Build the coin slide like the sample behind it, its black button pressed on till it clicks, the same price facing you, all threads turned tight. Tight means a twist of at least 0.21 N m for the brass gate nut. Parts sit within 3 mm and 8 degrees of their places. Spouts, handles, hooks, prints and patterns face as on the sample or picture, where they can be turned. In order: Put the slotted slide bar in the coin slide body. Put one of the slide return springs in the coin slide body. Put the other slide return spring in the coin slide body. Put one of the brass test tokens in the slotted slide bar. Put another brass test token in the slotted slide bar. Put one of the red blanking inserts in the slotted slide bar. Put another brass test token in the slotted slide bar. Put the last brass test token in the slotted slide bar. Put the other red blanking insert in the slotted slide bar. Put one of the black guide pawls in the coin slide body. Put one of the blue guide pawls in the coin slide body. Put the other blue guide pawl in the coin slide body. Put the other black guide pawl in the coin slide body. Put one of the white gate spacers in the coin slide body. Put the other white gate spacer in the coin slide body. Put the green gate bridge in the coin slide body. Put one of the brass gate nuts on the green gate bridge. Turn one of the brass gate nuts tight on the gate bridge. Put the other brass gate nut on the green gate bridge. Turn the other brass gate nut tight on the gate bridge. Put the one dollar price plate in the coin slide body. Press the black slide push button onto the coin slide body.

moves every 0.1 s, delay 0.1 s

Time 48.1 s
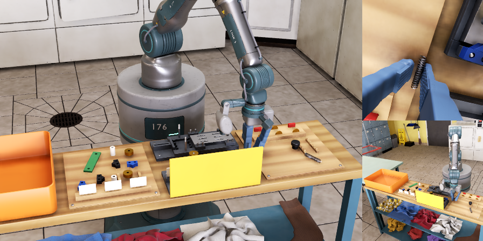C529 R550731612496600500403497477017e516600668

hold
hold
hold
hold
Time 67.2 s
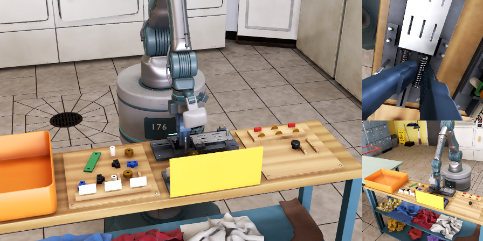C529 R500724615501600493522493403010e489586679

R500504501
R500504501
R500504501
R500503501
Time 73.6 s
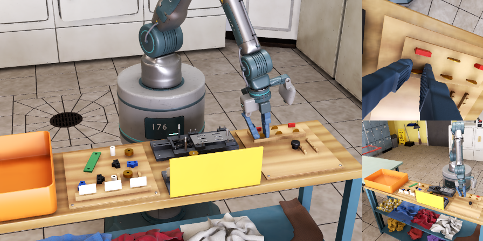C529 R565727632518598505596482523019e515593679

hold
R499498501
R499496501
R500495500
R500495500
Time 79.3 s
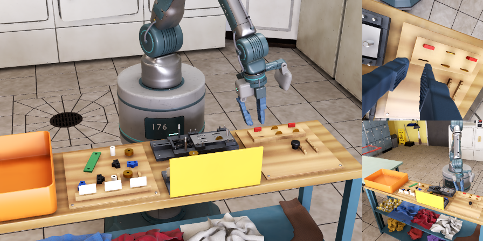C529 R563713631516599505596483523025e508587685

R540505510
R524507506
R512507503
R504505502
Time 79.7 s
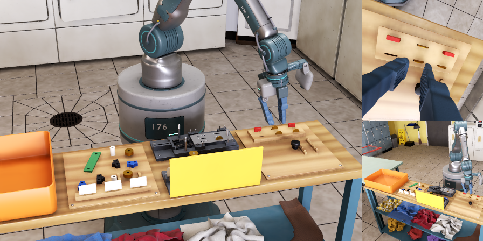C529 R578716635516599504596483523025e517591685

hold
hold
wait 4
R498498500
hold
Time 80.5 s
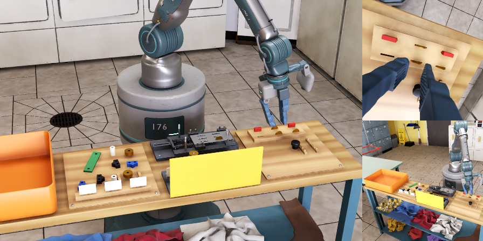C529 R579717635517598505596482523025e518591684

hold
hold
R502508502
R504517502500501500500
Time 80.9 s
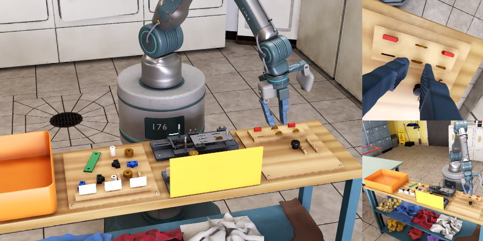C529 R579718635517598504596482523025e519592684

R503519502
R501515502
R499511502
R498508501
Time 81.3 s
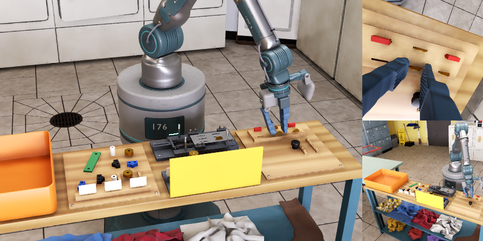C529 R580725636517598505596483522025e522594681

R498503500
R498500501
hold
hold
R499499501500500500491
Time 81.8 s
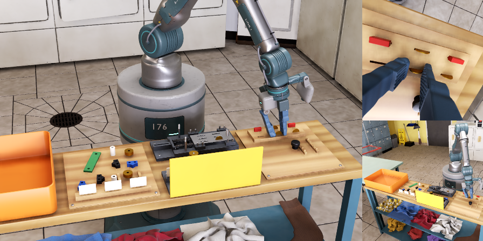C529 R580727635517598505596483522024e523595680

hold
hold
hold
hold
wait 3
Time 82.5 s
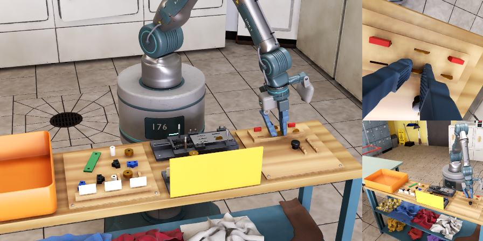C529 R580727636517598505596483522019e523595680

hold
R499499501500500499495
hold
R499499501500500500500
hold
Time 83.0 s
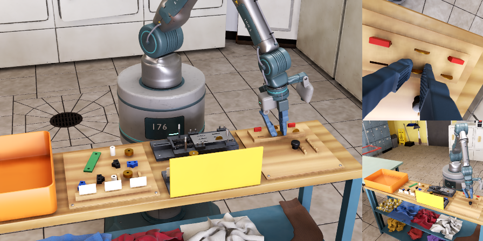C529 R579727636518598505596482522019e523595680

hold
R499495500
R499490500
R499484501
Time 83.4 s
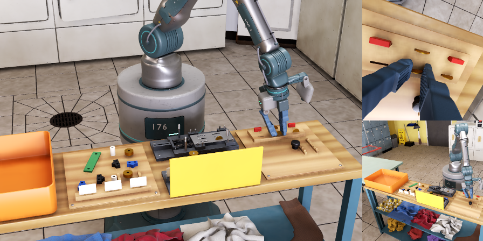C529 R579726636517598505596482522019e522595681

R497479501
R487471499
R474466497
R457472495
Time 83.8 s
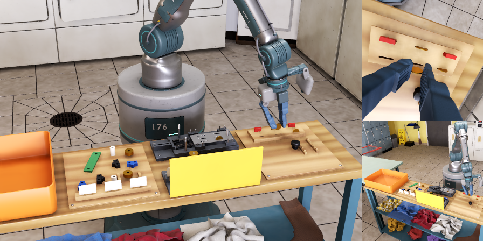C529 R577718635517598505596482522019e518591684

R445484494500499500500
R440493493
R439498493
R440502494
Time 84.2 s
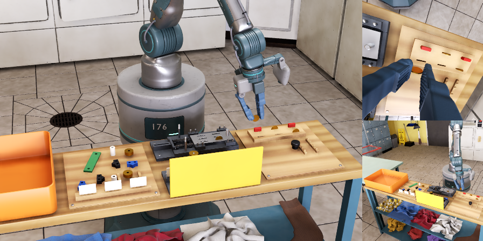C529 R556710632519598505595481523019e504585688

R444507495499500501500
R455513496
R468518497
R483518499
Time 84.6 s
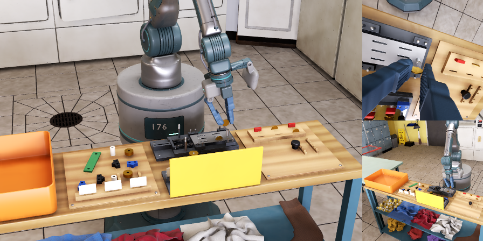C529 R533713628519598504595480523019e496583688

R494513501
R499506501
hold
hold
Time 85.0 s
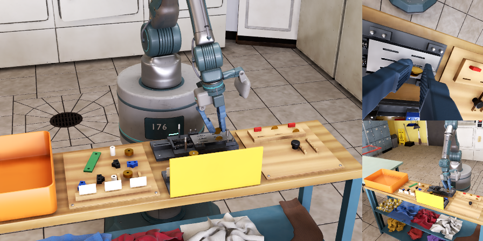C529 R529719628518598504596481523019e496585684

hold
R500500501
R499502501
R499504501
R499504501
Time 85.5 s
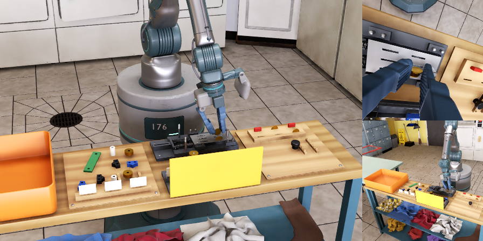C529 R529720628518598504596481523019e496585683

R500503501
R500503501
R499504501
R499504501
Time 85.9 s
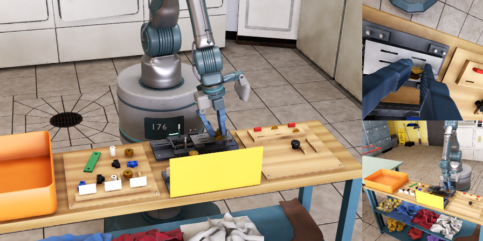C529 R529722628518598504596481523019e496586682

R499503501
hold
hold
hold
R499498501500500500510
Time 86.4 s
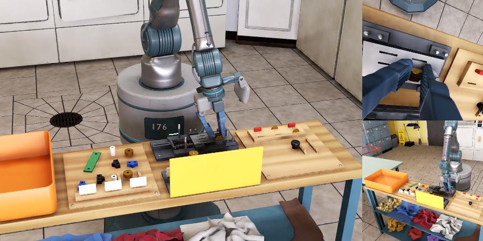C529 R529723628518598504596481523019e497586681

R499498501500500500506
hold
hold
hold
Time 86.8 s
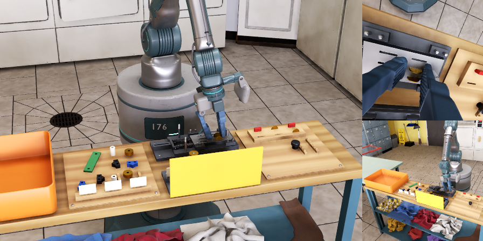C529 R529723628518598504596481523025e497586681

hold
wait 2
R500498501
R500495501
R500485500
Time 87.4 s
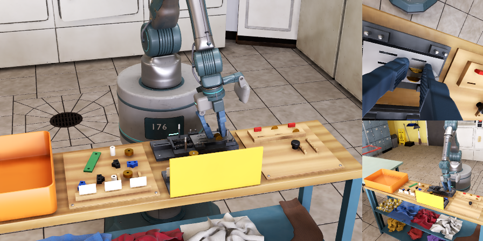C529 R529723628518598504596481523025e497586681

R503477501
R520474508
R540477515501500501500
R554487519
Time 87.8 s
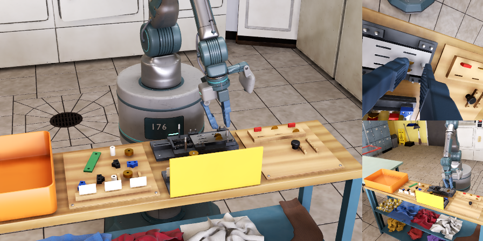C529 R535714630518598504596482523025e496583687

R558497520500500501500
R551504518
R541507515
R525509510
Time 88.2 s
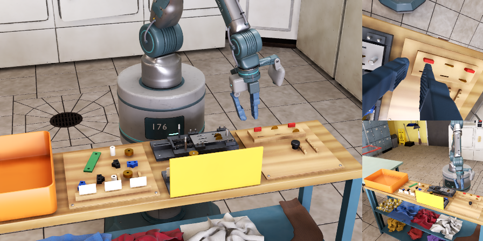C529 R558713638515599504596484523025e505584691

R511510505
R503506502
hold
R499499501500500500500
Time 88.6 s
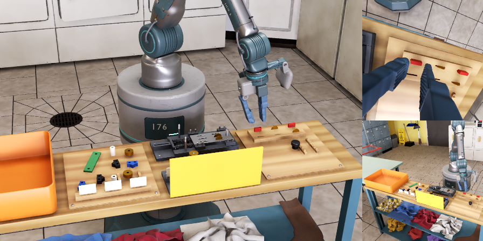C529 R563717640516599504596484523025e510586689

hold
hold
R501507501500500500505
R503516502
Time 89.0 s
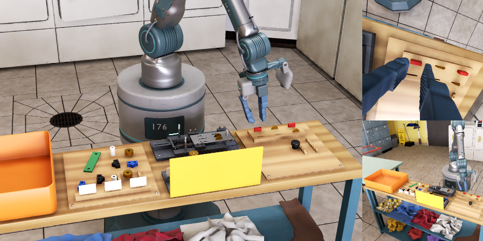C529 R563717640515599504596484523025e510586689

R503519502
R501516502
R499511501
R498508501
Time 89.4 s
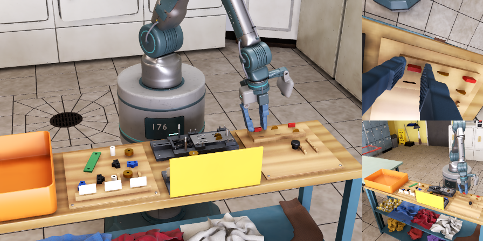C529 R564725641515599505596484523030e514589685

hold
R499500501
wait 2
R499499501500500499491
hold
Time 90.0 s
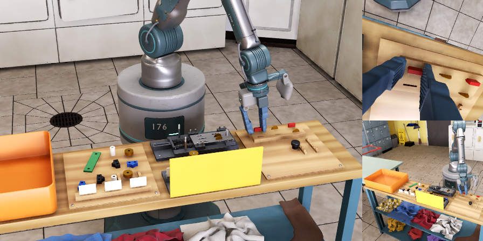C529 R564727641515599504596484523030e515590684

hold
hold
hold
hold
R499495501500500500495
